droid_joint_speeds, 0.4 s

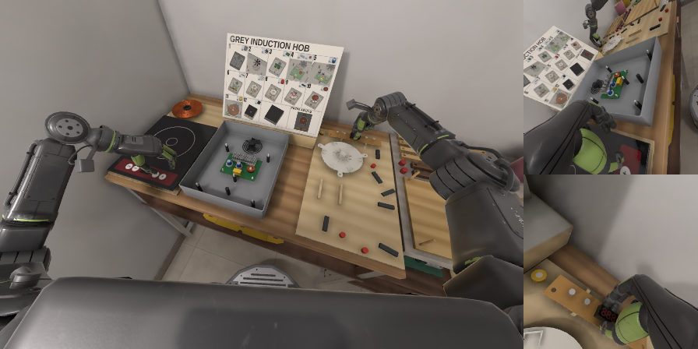R joints 71 36 -71 47 56 -55 31, 684 -371 41, -5 1 -100, 96 -27 -5, 17, tips 15 30 125, 24 62 126, 7 62 126, -10 40 66, -22 39 60. L joints 15 54 3 105 87 -88 -44, 418 338 109, 4 -2 -100, -48 88 -4, 37, tips 15 -21 124, 23 -73 125, 7 -72 125, -10 -40 66, -22 -39 60. Torso joints 446. Base. Head 3 55. Camera 96 4 554, 57 3 -82, 5 -100 0

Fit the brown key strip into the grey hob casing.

[0.06, 0.04, 0.02, 0.07, 0.00, -0.09, 0.00, 1.00, 0.008, 0.061, -0.028, -0.004, -0.030, -0.011, -0.001, -0.029, -0.014, 0.000, 0.000, -0.012, 0.002, 0.000, -0.007, 0.00, 0.00, 0.00, 0.00, 0.00, 0.00, 0.00, 0.62, 0.000, 0.000, 0.000, 0.000, 0.000, 0.000, 0.000, 0.000, 0.000, 0.000, 0.000, 0.000, 0.000, 0.000, 0.000, 0.000, 0.000, 0.000, 0.000, 0.00, 0.00]
